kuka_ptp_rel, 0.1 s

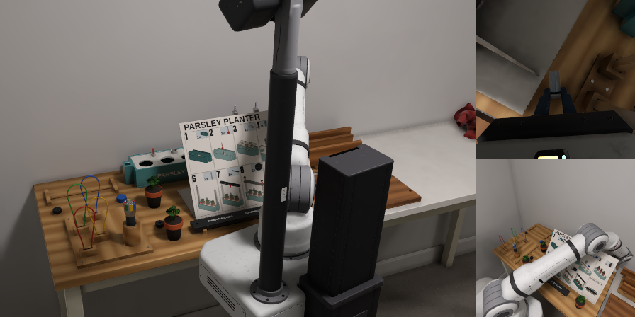R joints 37 59 73 17 65 -162, 573 -317 17, -6 38 -92, 91 40 10, 21. Torso joints 554. Base. Camera -875 784 984, 74 -50 -46, -55 -84 3

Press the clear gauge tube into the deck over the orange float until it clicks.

PTP_REL {A1 0.03, A2 -1.23, A3 0.05, A4 -0.16, A5 1.17, A6 0.35}
GRIP(0.0)
